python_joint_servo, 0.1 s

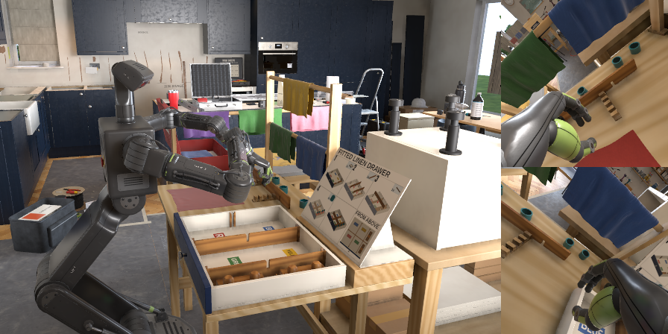R joints 69 26 -64 108 40 -100 69, 513 -74 162, 0 0 -100, 100 -7 0, 30, tips 15 24 124, 24 69 126, 6 70 125, -10 40 66, -21 39 59. L joints 90 48 -89 110 58 -72 63, 526 172 161, 0 0 -100, -100 7 0, 26, tips 15 -26 124, 24 -67 125, 6 -68 125, -10 -40 66, -22 -39 60. Torso joints 372. Base. Camera -149 -1614 717, 36 89 -28, 93 -38 0
right.servo_j([1.210, 0.455, -1.111, 1.886, 0.691, -1.754, 1.198])
right.gripper.move(0.030)
right.move_thumb(0.015, 0.024, 0.124)
right.move_index(0.024, 0.069, 0.126)
right.move_middle(0.006, 0.070, 0.125)
right.move_ring(-0.010, 0.040, 0.066)
right.move_little(-0.021, 0.039, 0.059)
left.servo_j([1.566, 0.845, -1.548, 1.921, 1.013, -1.258, 1.092])
left.gripper.move(0.026)
left.move_thumb(0.015, -0.026, 0.124)
left.move_index(0.024, -0.067, 0.125)
left.move_middle(0.006, -0.068, 0.125)
left.move_ring(-0.010, -0.040, 0.066)
left.move_little(-0.022, -0.039, 0.060)
torso.move(0.372)
base.move(0.000, 0.000, 0.000)

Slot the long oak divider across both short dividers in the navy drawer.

right.move_ring(-0.010, 0.041, 0.066)
left.gripper.move(0.027)
left.move_thumb(0.015, -0.025, 0.124)
left.move_index(0.023, -0.068, 0.125)
left.move_middle(0.005, -0.069, 0.125)
left.move_little(-0.021, -0.040, 0.059)
base.move(0.002, 0.010, 0.000)
